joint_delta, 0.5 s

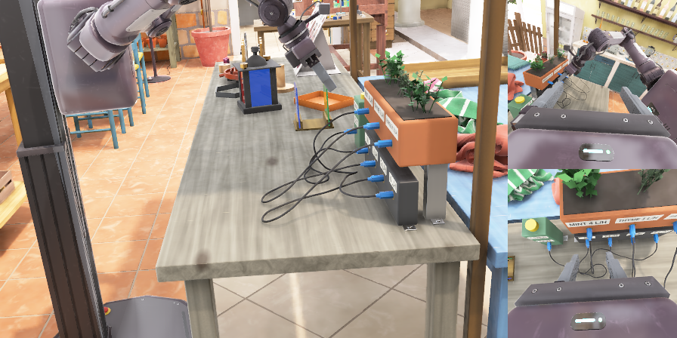R joints 130 47 -121 110 -70 -6 -20, 573 -242 1032, 52 -11 -85, -20 -98 0, 50. L joints 70 61 -39 110 -50 49 -90, 449 79 1236, -6 -98 -19, -98 2 18, 110. Torso joints 677. Base. Camera 147 -1510 1342, 17 92 -36, 97 -21 -8

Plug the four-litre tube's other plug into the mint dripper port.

R619543504608428571553500 L502499498498499500499500 B500500500
